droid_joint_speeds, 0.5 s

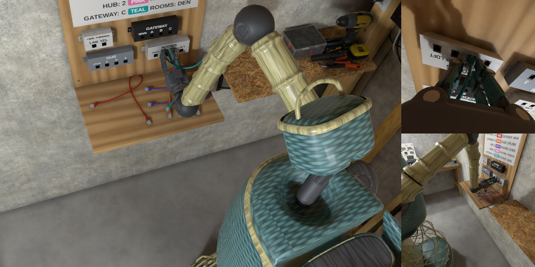R joints 120 -10 16 108 19 92 -14, 868 -38 1048, 98 -9 17, 9 100 -1, 23. Torso joints 691. Base. Camera -175 522 2260, 45 -35 -82, -46 -88 12

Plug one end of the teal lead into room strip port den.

[0.01, 0.01, 0.03, 0.05, 0.03, -0.07, -0.01, 0.80, 0.000, 0.000, 0.000, 0.000]
